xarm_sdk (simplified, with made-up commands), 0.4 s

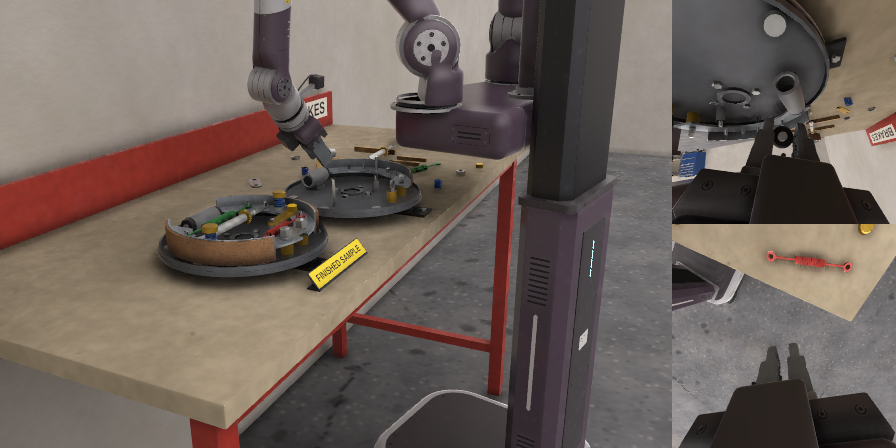R 115 -484 1009, 1 0 -100, 71 -70 1, 14. L 299 210 951, 8 -69 -72, 95 -17 26, 26. Base. Camera -587 1260 1269, 59 -74 -32, -78 -62 -2
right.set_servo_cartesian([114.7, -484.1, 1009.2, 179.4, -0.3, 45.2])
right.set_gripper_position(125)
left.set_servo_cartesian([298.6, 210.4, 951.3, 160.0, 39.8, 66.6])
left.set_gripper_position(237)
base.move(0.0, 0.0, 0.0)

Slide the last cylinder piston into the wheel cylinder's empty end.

right.set_servo_cartesian([114.5, -483.7, 1009.4, 179.3, -0.2, 45.2])
left.set_servo_cartesian([297.3, 276.5, 938.2, 178.8, 44.8, 99.5])
left.set_gripper_position(0)
base.move(0.0, -0.1, 0.0)
